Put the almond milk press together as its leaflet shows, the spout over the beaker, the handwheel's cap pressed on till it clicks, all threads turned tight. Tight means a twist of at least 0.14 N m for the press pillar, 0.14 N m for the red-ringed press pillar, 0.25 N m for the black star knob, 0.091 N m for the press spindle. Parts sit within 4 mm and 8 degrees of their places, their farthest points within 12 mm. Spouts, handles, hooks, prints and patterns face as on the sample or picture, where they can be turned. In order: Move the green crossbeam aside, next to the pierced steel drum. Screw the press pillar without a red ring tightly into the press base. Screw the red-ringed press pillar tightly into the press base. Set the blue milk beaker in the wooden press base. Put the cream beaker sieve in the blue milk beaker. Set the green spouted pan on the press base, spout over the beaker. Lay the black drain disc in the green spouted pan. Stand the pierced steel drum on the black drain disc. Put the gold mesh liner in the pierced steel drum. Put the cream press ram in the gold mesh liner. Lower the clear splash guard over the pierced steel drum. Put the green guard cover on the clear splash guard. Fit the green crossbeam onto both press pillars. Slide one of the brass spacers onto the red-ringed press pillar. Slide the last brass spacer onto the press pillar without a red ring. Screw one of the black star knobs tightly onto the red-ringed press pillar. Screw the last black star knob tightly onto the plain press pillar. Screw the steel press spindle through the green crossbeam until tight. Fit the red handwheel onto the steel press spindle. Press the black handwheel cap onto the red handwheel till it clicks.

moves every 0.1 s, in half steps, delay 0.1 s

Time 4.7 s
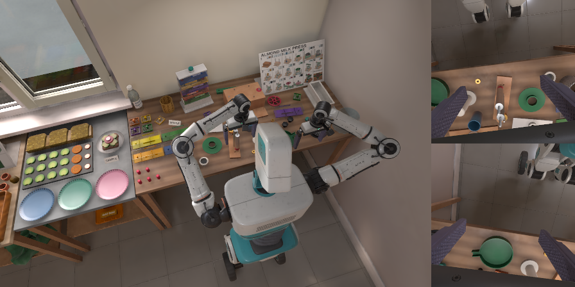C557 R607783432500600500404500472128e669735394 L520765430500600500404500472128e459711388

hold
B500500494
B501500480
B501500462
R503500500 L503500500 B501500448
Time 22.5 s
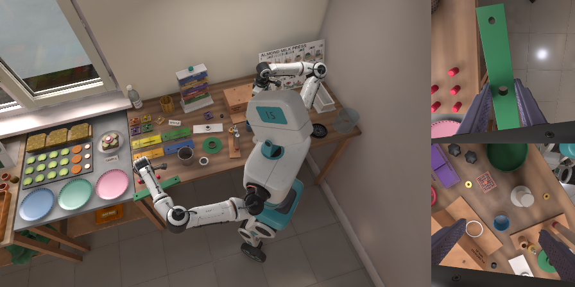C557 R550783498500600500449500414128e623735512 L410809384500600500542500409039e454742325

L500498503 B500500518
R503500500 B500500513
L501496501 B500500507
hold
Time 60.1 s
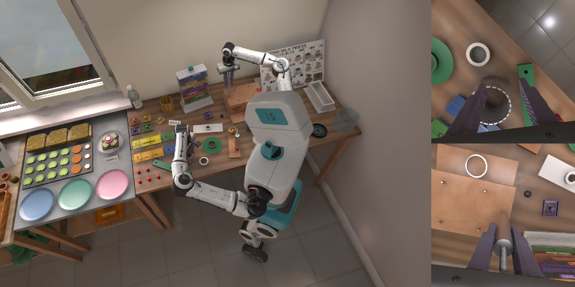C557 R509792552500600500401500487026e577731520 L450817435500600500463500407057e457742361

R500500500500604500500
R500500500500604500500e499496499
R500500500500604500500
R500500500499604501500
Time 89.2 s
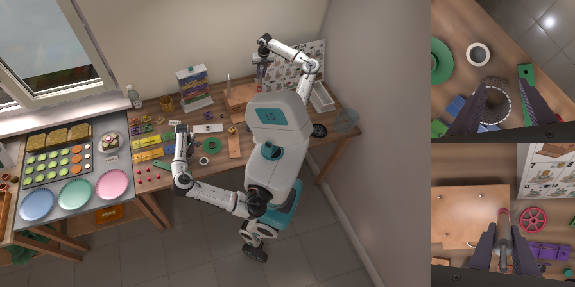C557 R561791566500600500600500499025e614730513 L450817435500600500463500407057e457742361

R500500500500604500500e495484494
R500500500500604500500
R501500501500602500500
R501500501500602500500
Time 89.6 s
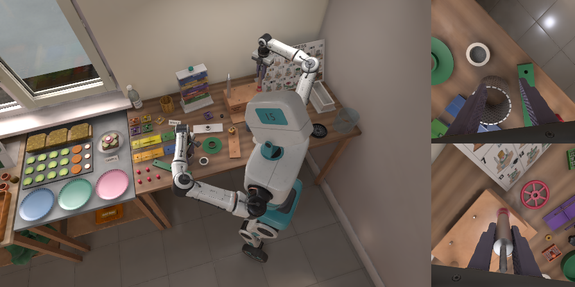C557 R561791566500600500569500428025e613726512 L450817435500600500463500407057e457742361

R500500500500604500500
R501500499500604500500
R501500499500604500500
R501500499500596500510e488480490
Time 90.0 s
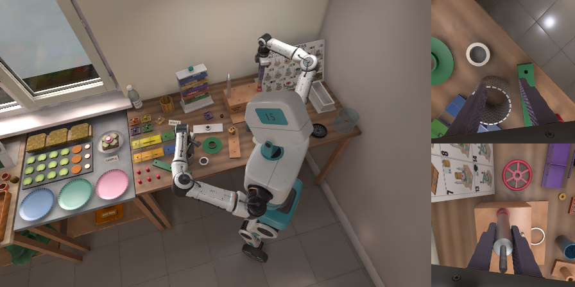C557 R561791566500600500499500400025e610720509 L450817435500600500463500407057e457742361

R501500499500560500500
hold
hold
hold
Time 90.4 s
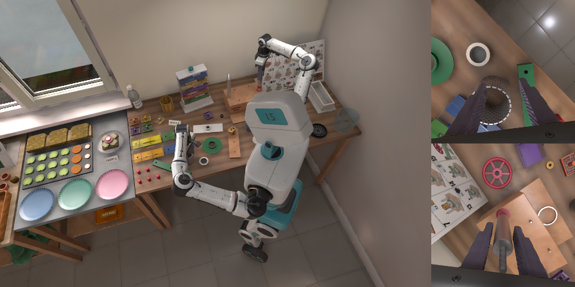C557 R561791566500600500454500411035e608717508 L450817435500600500463500407057e457742361

R499500501500500500500
hold
hold
R500500500500454500500
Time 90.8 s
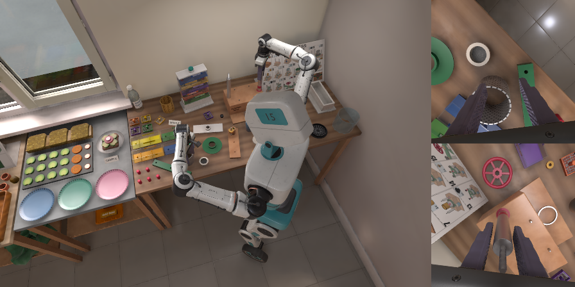C557 R561791566500600500454500411035e608717508 L450816435500600500463500407057e457742361

R500500500500408500500
R500500500500392500500
R501500501500392500500
R500500500500392500500
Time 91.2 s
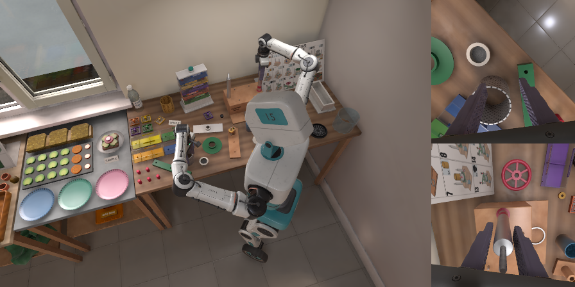C557 R561791566500600500517500401035e611721510 L450816435500600500463500407057e457742361

R500500500500392500500
R501502499500392500500
R500502500500392500500
R500500500500392500500
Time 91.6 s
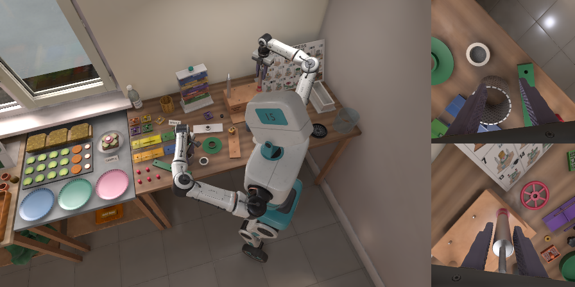C557 R561791566500600500589500454035e613728512 L450817435500600500463500407057e457742361

R500500500501392499500
R500500500501392501500e509528510
R500500500500392500500
R500500500500392500500
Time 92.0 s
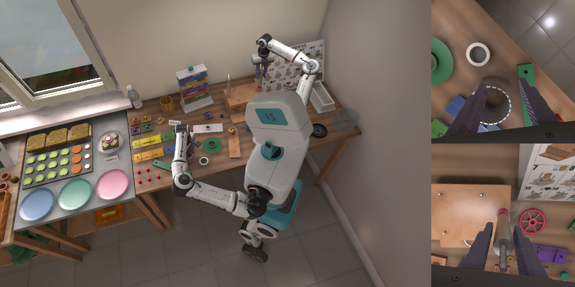C557 R561791566500600500597500523035e615732514 L450816435500600500463500407057e457742361

R500500500500392500500
R500500500500392500500
R500500500500392500500
R500500500500392500500
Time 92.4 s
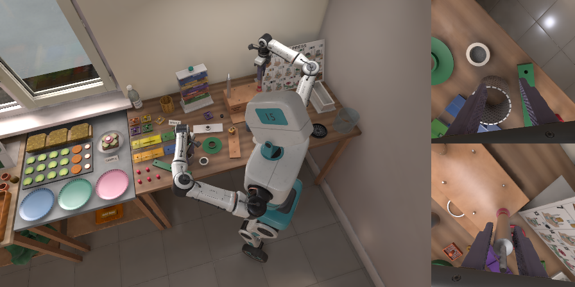C557 R561791566500600500549500587035e615735515 L450817435500600500463500407057e457742361

R500500500500392500500
R500500500500392500500
R500502500500392500500
R500500500500392500500
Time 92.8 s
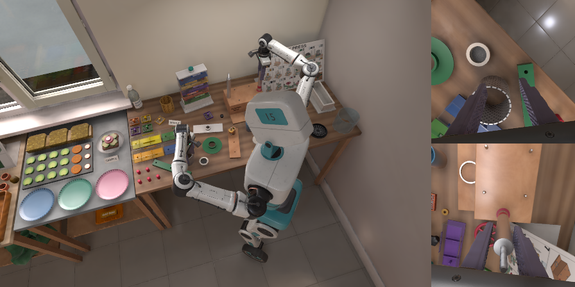C557 R561791566500600500470500596035e615738516 L450817435500600500463500407057e457742361

R500500500501392499500
R500500500501392499500
R500500500500392500500e500516506
R500500500499392499500
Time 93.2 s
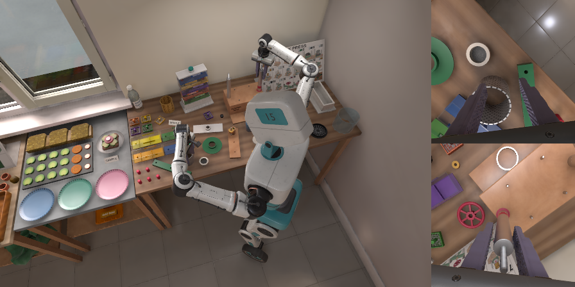C557 R561791566500600500410500544035e616740517 L450816435500600500463500407057e457742361

R500502500499392499500
R500500500500392500500
R500500500500400500500
R500500500500438500500
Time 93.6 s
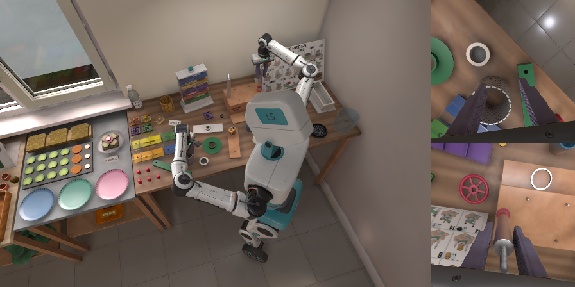C557 R561791566500600500406500465035e615742518 L450817435500600500463500407057e457742361

R500500500500478500500
hold
R500500500500500500485
hold
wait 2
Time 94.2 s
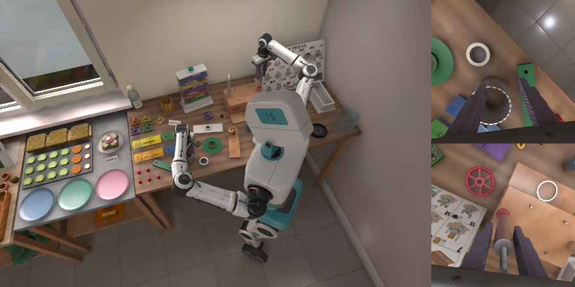C557 R561791566500600500415500448035e615742518 L450817435500600500463500407057e457742361

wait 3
R500500500500500500493
hold
hold
R501500499500544500500
R501500499500588500500
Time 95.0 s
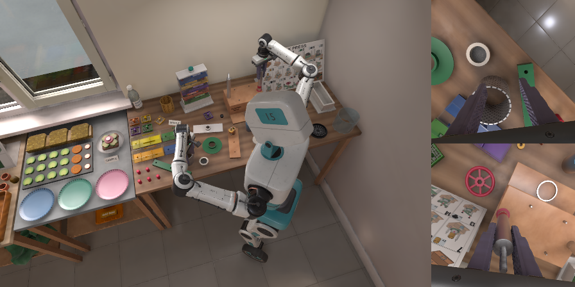C557 R561791566500600500414500448025e615742518 L450817435500600500463500407057e457742361

R500500500500602500500
R500500500500604500500e501500499
R500500500500604500500
R500500500500604500500
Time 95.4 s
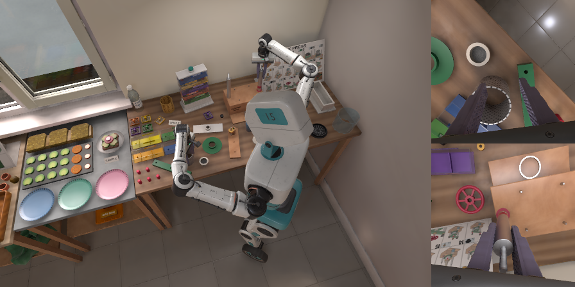C557 R561791566500600500401500517025e615741517 L450817435500600500463500407057e457742361

R501500499500604500500
R501500499500604500500
R500500500500604500500
R500500500500604500500
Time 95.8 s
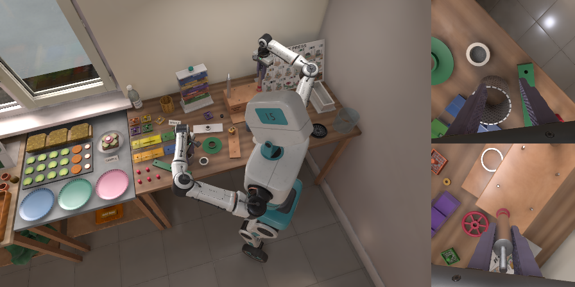C557 R561791566500600500442500582025e616740517 L450817435500600500463500407057e457742361

R500500500500604500500
R500500500500604500500e500494497
R500500500500604500500
R500500500500604500500
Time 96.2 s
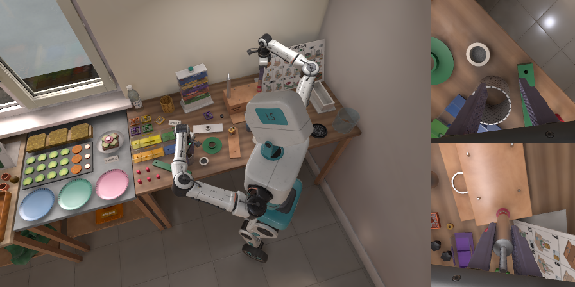C557 R561791566500600500527500596025e615737516 L450817435500600500463500407057e457742361

R500500500500604500500
R500500500500604500500
R500500500500604500500
R500500500500604500500
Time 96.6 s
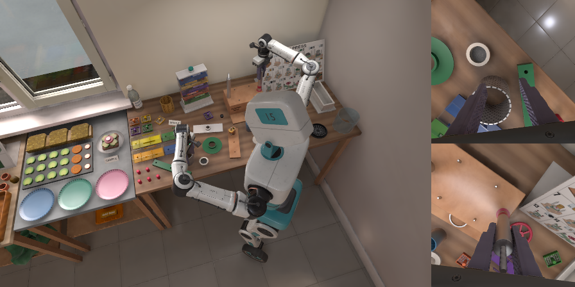C557 R561791566500600500582500557025e615734515 L450816435500600500463500407057e457742361

R500500500500604500500e497486494
R500500500500604500500
R500500500500604500500
R500500500500604500500
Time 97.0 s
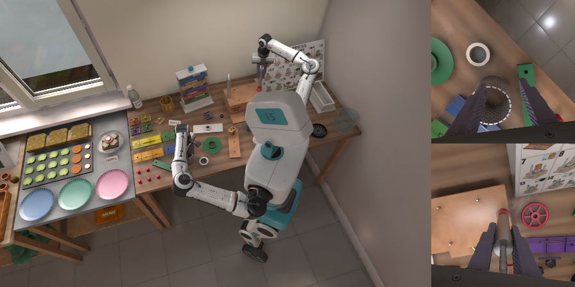C557 R561791566500600500598500483025e614730514 L450817435500600500463500407057e457742361

R500500500500604500500
R500500500500604500500
R500500500500604500500e495482491
R500500500500604500500
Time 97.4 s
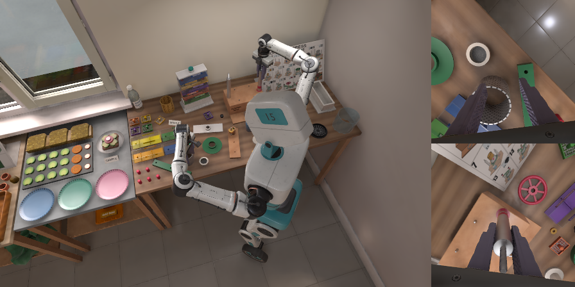C557 R561791566500600500557500418025e612725511 L450817435500600500463500407057e457742361

R500500500500604500500
R500500500500604500500
R500500500500604500500
R500500500500596500510
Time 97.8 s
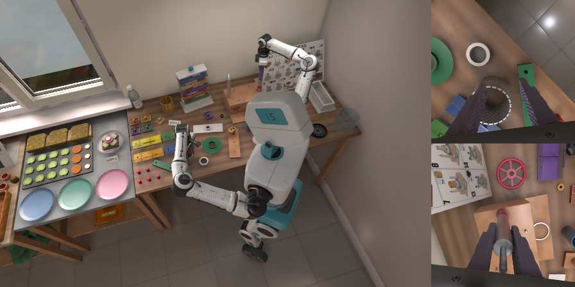C557 R561791566500600500482500402025e610720509 L450817435500600500463500407057e457742361

R500500500500560500500
R500500500500522500500
hold
hold
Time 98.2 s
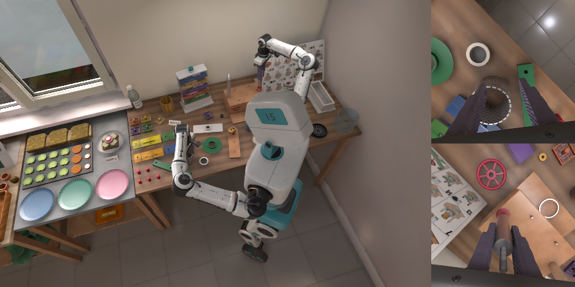C557 R561791566500600500440500420029e607717508 L450817435500600500463500407057e457742361

hold
hold
hold
R500500500500456500500
R500500500500412500500e519528512
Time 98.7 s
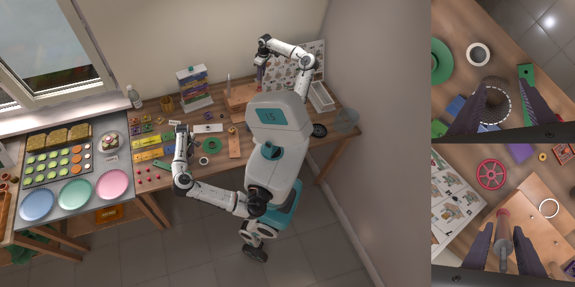C557 R561791566500600500443500418035e608717508 L450817435500600500463500407057e457742361

R503500500500398500500
R500500500500396500500
R499500499500396500500
R500500500500396500500
